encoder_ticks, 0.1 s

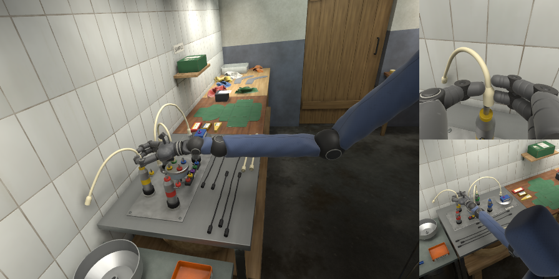R joints 29 19 5 67 -3 -14 104, 1125 -593 217, 97 -22 -11, -22 -97 0, 10, tips 0 -18 159, 15 12 160, -15 17 161. Torso joints 937. Base. Camera 882 290 701, -7 -88 -47, -98 15 -12
2377,2263,2106,2811,2019,1886,3235,10,0,-18,159,15,12,160,-15,17,161,937,0,0,2048

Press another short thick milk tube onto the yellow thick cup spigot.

2378,2261,2107,2807,2020,1897,3236,0,0,-9,155,15,8,158,-15,7,156,937,0,0,2048
